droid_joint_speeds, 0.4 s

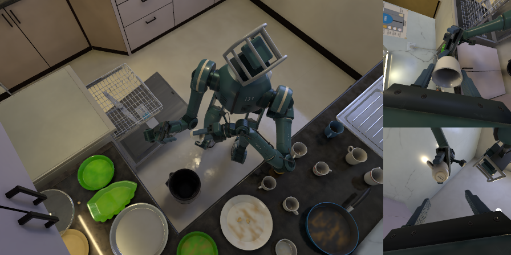R joints 29 -2 26 97 129 -95 -41, 418 -205 1059, -14 74 66, -98 -17 -2, 82. L joints 80 22 -52 119 66 -65 119, 413 -92 1089, 39 -83 -40, -17 36 -92, 60. Torso joints 267. Base. Camera 851 72 2158, -39 -18 -90, -41 91 0

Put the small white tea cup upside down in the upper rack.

[0.00, 0.00, 0.00, 0.00, 0.00, 0.00, 0.00, 0.25, 0.02, -0.32, -0.13, -0.16, -0.44, 0.08, 0.39, 0.55, 0.001, 0.000, 0.000, 0.000]
